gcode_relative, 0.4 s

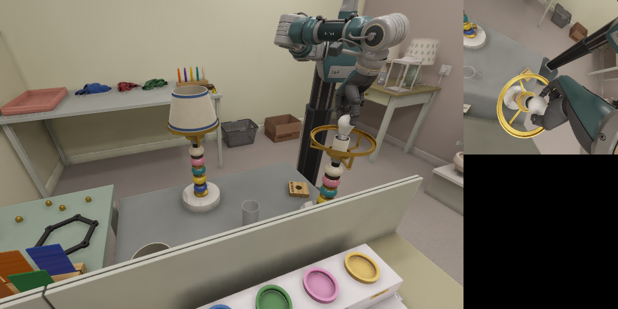R 624 -132 406, 35 7 -93, -92 -16 -36, 24, tips 15 19 124, 15 72 125, 7 45 63, -10 43 55, -22 42 51. Base. Camera 1248 -399 659, -85 -8 -52, -9 100 -1

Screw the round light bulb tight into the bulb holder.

G91 G1 X0.1 Y-0.2 Z-0.8 A0.0 B0.0 C0.0 S9.6
